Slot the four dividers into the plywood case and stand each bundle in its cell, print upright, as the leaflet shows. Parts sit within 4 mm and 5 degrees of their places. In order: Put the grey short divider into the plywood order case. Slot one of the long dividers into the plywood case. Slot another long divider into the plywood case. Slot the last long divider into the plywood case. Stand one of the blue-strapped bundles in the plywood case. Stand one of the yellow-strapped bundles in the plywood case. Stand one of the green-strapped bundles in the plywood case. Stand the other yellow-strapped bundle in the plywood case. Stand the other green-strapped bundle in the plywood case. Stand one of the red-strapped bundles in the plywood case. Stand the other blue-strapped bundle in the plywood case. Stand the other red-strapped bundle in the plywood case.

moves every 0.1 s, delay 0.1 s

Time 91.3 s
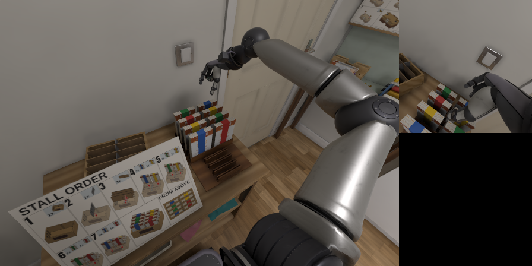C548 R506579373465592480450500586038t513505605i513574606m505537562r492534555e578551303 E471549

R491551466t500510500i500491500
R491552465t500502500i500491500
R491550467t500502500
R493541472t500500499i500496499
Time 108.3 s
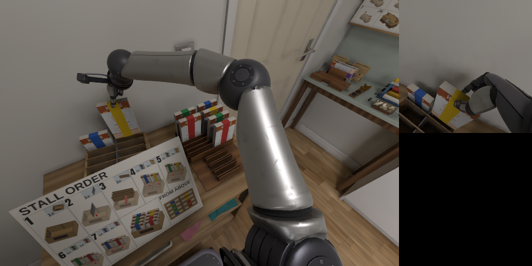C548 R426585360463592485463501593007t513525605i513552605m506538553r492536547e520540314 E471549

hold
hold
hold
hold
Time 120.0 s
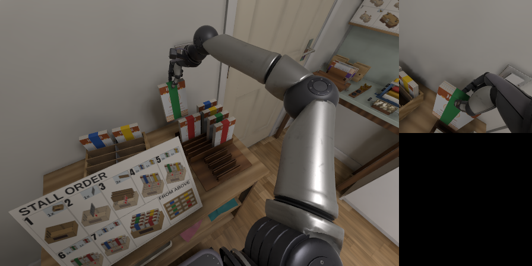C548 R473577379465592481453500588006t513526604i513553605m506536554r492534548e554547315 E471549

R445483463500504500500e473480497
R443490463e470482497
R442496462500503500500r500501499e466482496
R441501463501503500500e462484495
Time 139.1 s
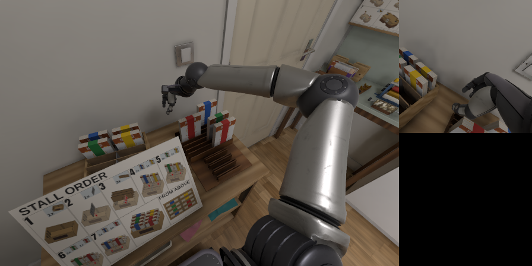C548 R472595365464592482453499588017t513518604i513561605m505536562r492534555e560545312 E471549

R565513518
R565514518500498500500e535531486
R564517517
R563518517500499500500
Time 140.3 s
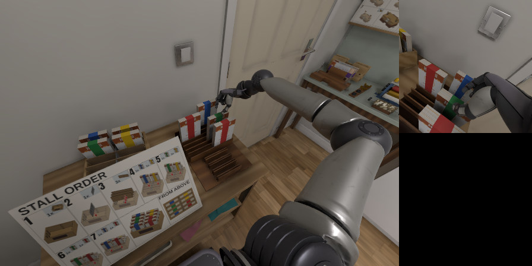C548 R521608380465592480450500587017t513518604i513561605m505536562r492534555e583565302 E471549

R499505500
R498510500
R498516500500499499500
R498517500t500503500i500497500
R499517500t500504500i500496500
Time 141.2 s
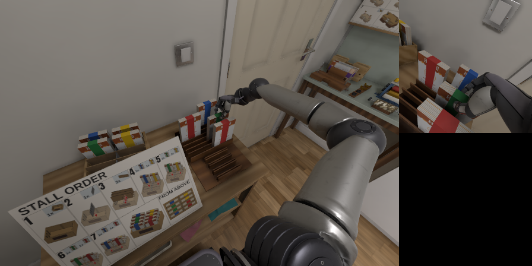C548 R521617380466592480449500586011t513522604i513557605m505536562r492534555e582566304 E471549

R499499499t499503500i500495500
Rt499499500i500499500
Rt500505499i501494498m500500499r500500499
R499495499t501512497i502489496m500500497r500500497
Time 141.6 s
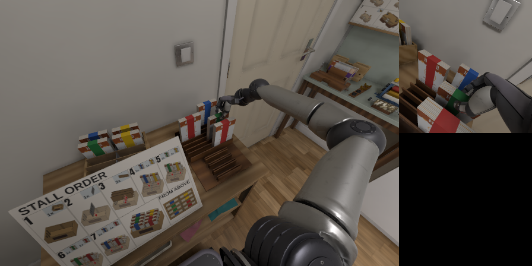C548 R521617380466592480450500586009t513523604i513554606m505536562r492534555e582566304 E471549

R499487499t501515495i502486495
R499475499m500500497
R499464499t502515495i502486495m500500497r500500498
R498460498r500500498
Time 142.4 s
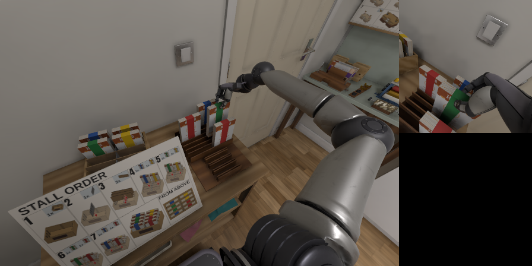C548 R519601379466592480450500586007t513525604i513552605m505537555r492534550e582563303 E471549

R453481474500503500500e497494502
R445481470500503500500e493489504
R441480469500503500500m500501499r500501499e488484507
R439481469500503500500e483478509
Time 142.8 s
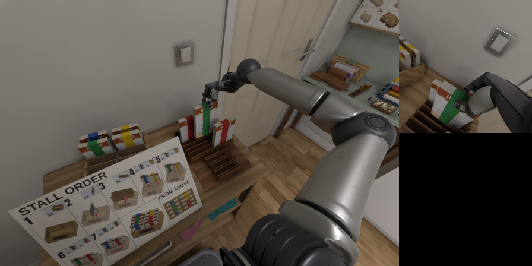C548 R504596371465592481452500588007t513525604i513552605m505537554r492534548e581560303 E471549

R439482469500503500500
R438483469500503501500
R438484469r499501499
R437486469500502501500
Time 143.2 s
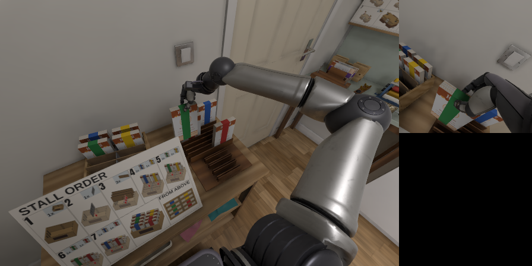C548 R484590361465592482455500590007t513525604i513552605m505538553r492535547e574552306 E471549

R437486470500502500500e459469510
R437487470500503500500e454471509
R436488471
R436490472500503501500
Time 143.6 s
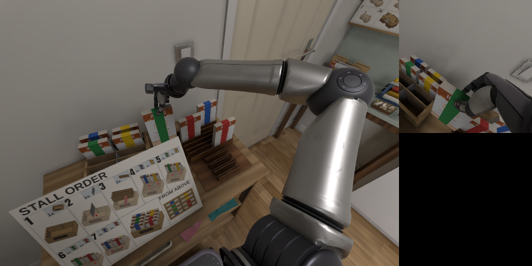C548 R463586351465592483458500591007t513525604i513552605m505538553r491536547e561541310 E471549

R435491473
R434492473500503500500e441481499
R434494474e438486498
R433496476500502500500e437492496
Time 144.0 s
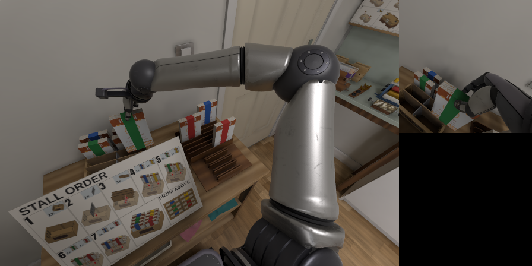C548 R441583342464592484460500592007t513525604i513552605m505538553r491536547e542533310 E471549

R433499478500502501500e436497493
R435502480500502501500e438502491
R439504483e441508491
R449506488e451511492
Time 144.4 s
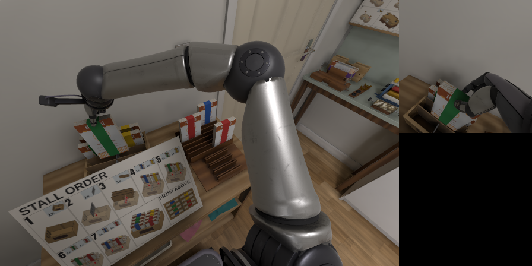C548 R419583335464592485462501593007t513525604i513552605m505538553r491536547e521531308 E471549

R462506492e463511493
R476504495e476508495
Re488504497
hold
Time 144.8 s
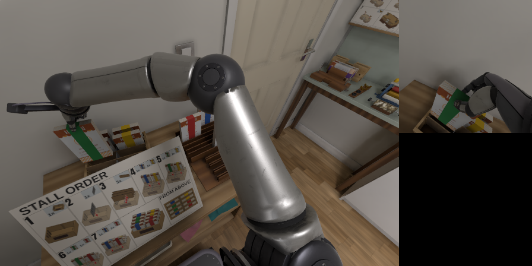C548 R407585333463592485463501593007t513525604i513552605m505538553r491536547e507534306 E471549

hold
hold
hold
hold
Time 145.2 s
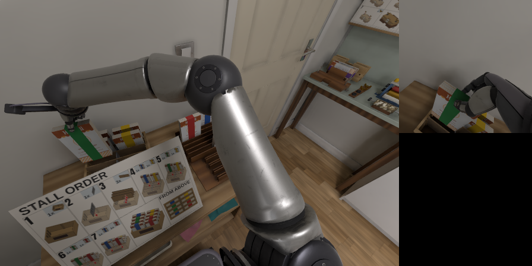C548 R406585333463592485463500593007t513525604i513552605m505538553r491536547e506534306 E471549

R501499500
hold
hold
hold
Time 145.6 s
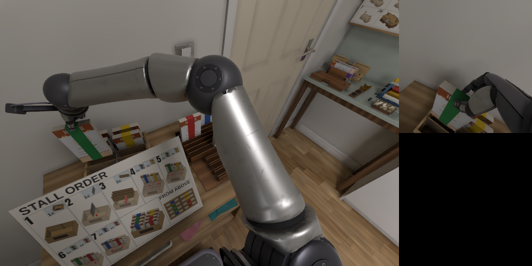C548 R406585333463592485463500593007t513525604i513552605m505538553r491536547e506534306 E471549

hold
R500505498501501500500
R500510498
R500516499
R501519499501500500500
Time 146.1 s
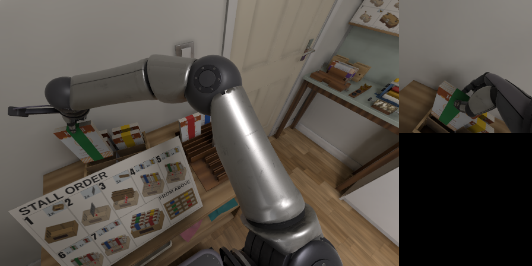C548 R406587333463592486464500593007t513525604i513552605m505538553r491536547e506534305 E471549

R502522500
R502522499e499507505
R502520499e499507505
R501517499
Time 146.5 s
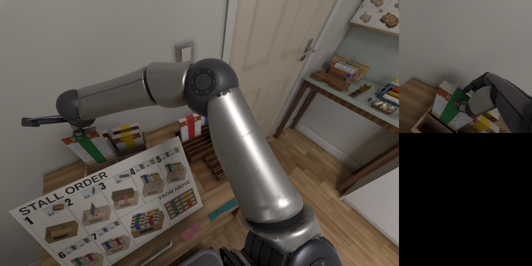C548 R407595333463592486463499593007t513525604i513552605m505538553r491536547e505536306 E471549

R501511499
hold
hold
hold
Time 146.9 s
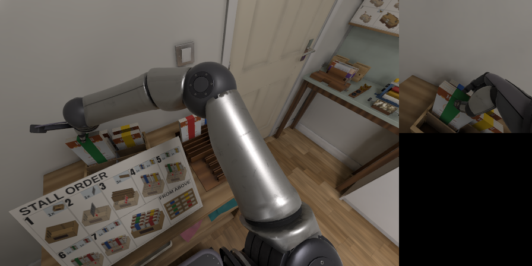C548 R407599333463592486463499593007t513525604i513552605m505538553r491536547e504538307 E471549

R500499499
hold
R499504499
R497511498500499500500
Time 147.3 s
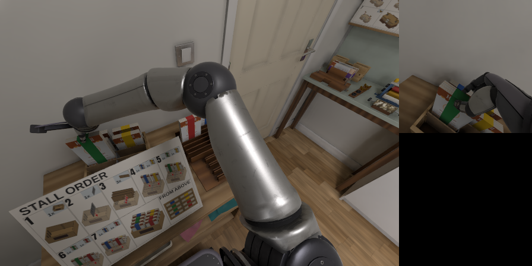C548 R407599333463592486463499593007t513525604i513552605m505538553r491536547e504538307 E471549

R496522498500499499500
R496532498
R497537498
R499535499
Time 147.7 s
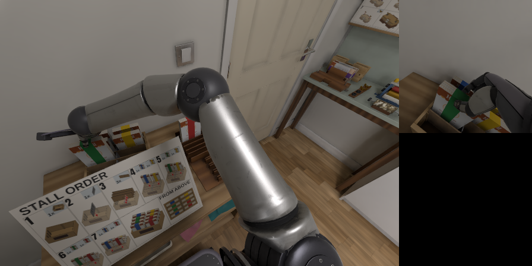C548 R406607333464592486463500593007t513525604i513552605m505538553r491536547e502540307 E471549

R500528499e493513503
R501522499
R501515499
R500508499
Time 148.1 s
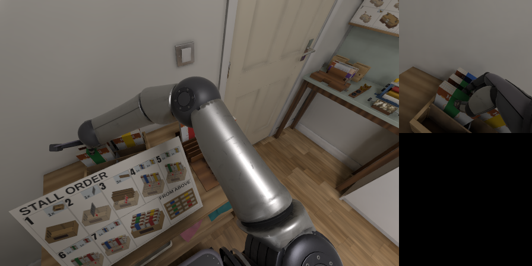C548 R406616333464592486463500593007t513525604i513552605m505538553r491536547e499544308 E471549

hold
hold
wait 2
Rt501508498i501493498
R500501498t499500500i500499500
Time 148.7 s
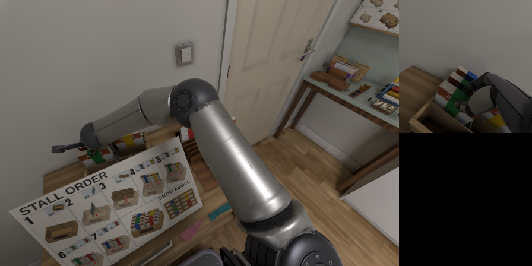C548 R406617333464592486463499593007t513525604i513552605m505538553r491536547e498545308 E471549

Rt500498500i500501500
Rt500497500i500502500
Ri500502500
hold
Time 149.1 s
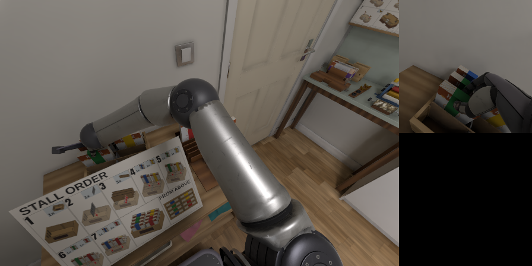C548 R406618333464592486463500593011t513522604i513555605m505538553r491536547e498545308 E471549

Ri500502500m500500501r500500501
hold
R500494499
R500485499m500499503r500499503
R503472501t500497500i500503500m500499506r500499504
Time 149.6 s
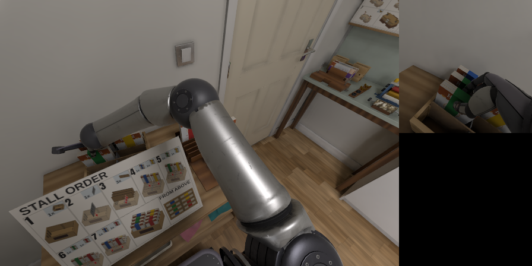C548 R406618333464592486463500593013t513522604i513557605m505538554r491536547e498545308 E471549

R508459504500498500500i500504500m500499506r500499504
R519453510500497500500r500499504e531482506
R532453517499495501500m500500502r501499504
R545461524499495501500t500499500m500500502
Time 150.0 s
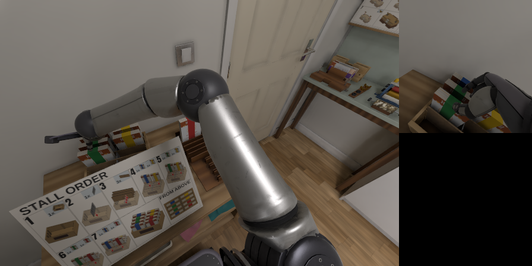C548 R408606334464592485461499592016t513519604i513560605m505536560r491535552e504540308 E471549

R553471529500495500500
R558481530500495500500t500499501r500500501e559499513
R560490530500496500500e560506512
R561497530500496500500e559512511
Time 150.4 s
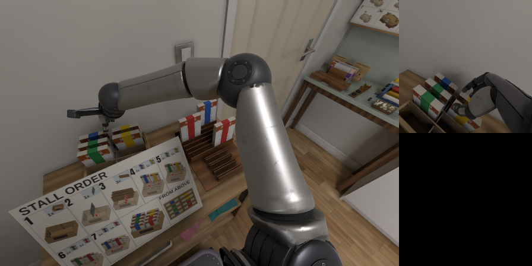C548 R424595343464592483456499590017t513518604i513561605m505536562r492534555e521536312 E471549

R561501530500497500500e557514507
R561505529500497500500e554517505
R561509529e552521502
R561512528500498499500
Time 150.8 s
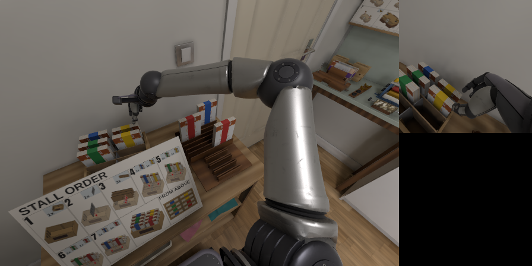C548 R445595354464592482453499588018t513518605i513561605m505536562r492534555e541541315 E471549

R560515528500498499500
R560516527
R559518527500499500500
R558519526500499500500
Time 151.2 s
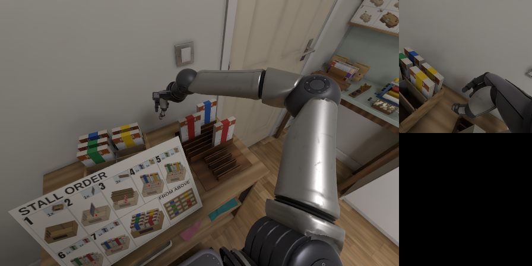C548 R465600364465592481451500587018t513518605i513561605m505536562r492534555e557548315 E471549

R555520525
R548518521e524524494
R537514516
R523508510
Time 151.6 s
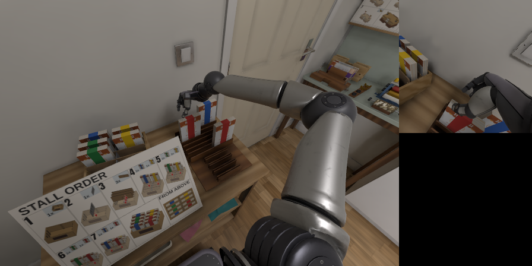C548 R484606373465592480450500587018t513518605i513561605m505536562r492534555e567556313 E471549

R511504505
R503500501
hold
R500499499
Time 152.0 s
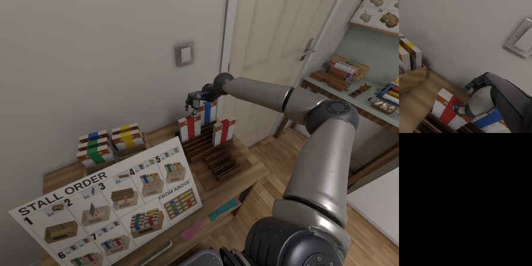C548 R490609375465592480450500586018t513518605i513561605m505536562r492534555e570559312 E471549

hold
R499500499
R499505499
R499510499
R499515499
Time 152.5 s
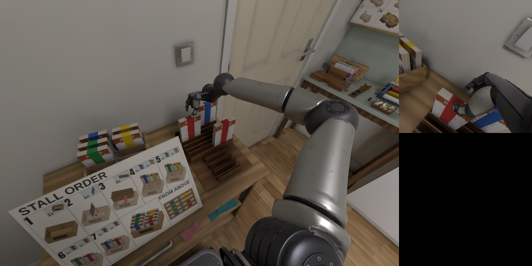C548 R490610376465592480450500587018t513518605i513561605m505536562r492534555e570559312 E471549

R499517499t500505500i500497500
R499516499t500506500i500496500
R499514499t500506500i500496500
R500509499t500505500i500496500
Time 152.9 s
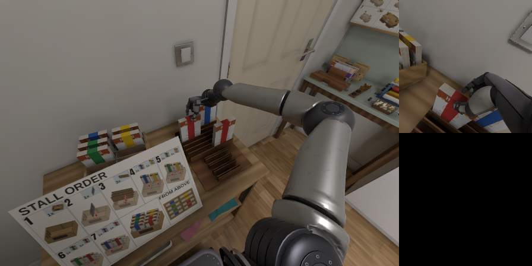C548 R490615376465592480450500586012t513522605i513558605m505536562r492534555e569561312 E471549

Rt500505500i500496500
Rt500505500i500496500
Rt500503499i500498499
Rt500509497i501492498m500500499r500500499
Rt501514495i502486496m500500497r500500497
Rt501515494i502485495
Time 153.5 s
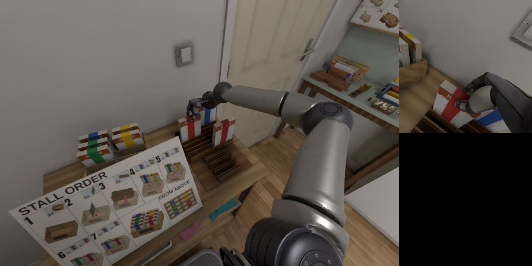C548 R490617376465592480450500587007t513527605i513556605m505536562r492534555e569561313 E471549

Rt501515495i502484495m500500497
R498499499m500500497r500500498
Rr500500498
Rm500500497r500500498
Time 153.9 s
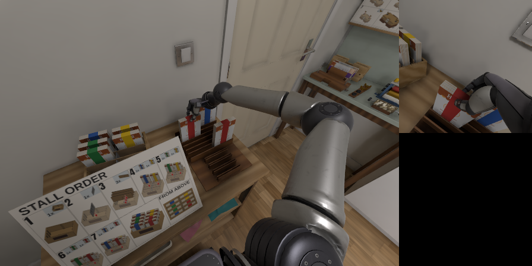C548 R490617376465592480450500587005t513527604i513554605m506536558r492534552e569561313 E471549

hold
Rm500500497r500500498
hold
hold
R499492499m500501499r500501498
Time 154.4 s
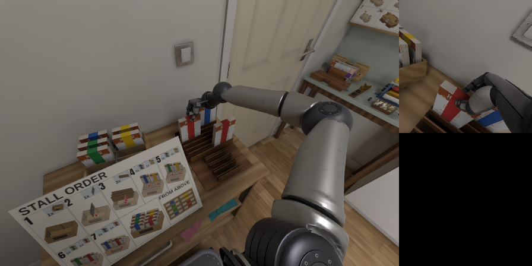C548 R490617376465592480450500587006t513527604i513554605m506536554r492534549e569561313 E471549

R499482499
R499467499
R499456498
R497450496m500501500r500501499
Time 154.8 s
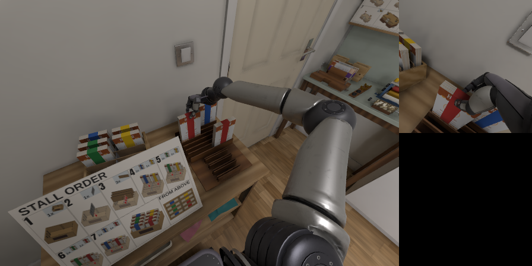C548 R490611376465592480450500587006t513527604i513554605m506537553r492535547e569560312 E471549

R493450492500501500500
R483451484500503500500e499485496
R472454476500504500500e494480497
R461460468500505499500e488477499
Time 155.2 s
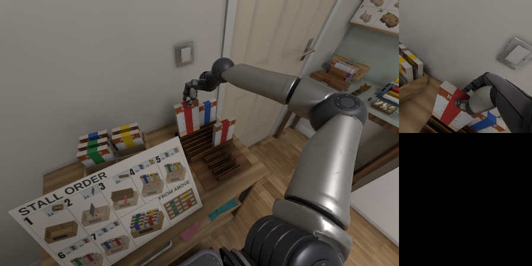C548 R487595373465592481452500587006t513527604i513554605m506538553r492536546e569554311 E471549

R454467464500505499500
R448476462499505500500
R445482462499505500500
R443489463500505500500e464473503
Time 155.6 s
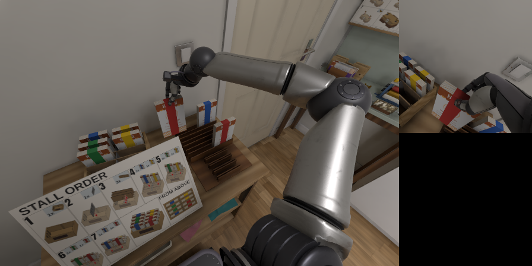C548 R471584362464592483457500590006t513527604i513554605m506538553r492536546e564546311 E471549

R441493465500504500500
R439498468500504501500
R438502470500503501500
R442505474500503500500e448485501
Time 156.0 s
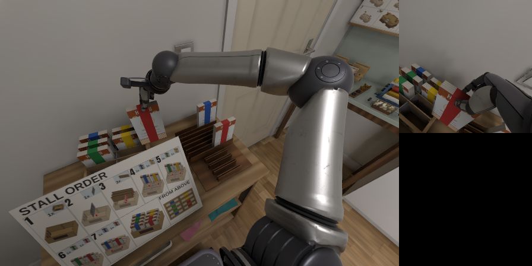C548 R452582350463592484461500592006t513527604i513554605m506538553r492536546e551537311 E471549

R447507478e452492500
R459506484
R470505489
R484502494
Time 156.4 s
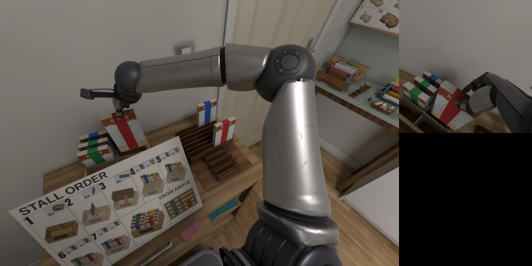C548 R436584344464592485463501593006t513527604i513554605m506538553r492536546e535533311 E471549

hold
hold
R500499499
hold
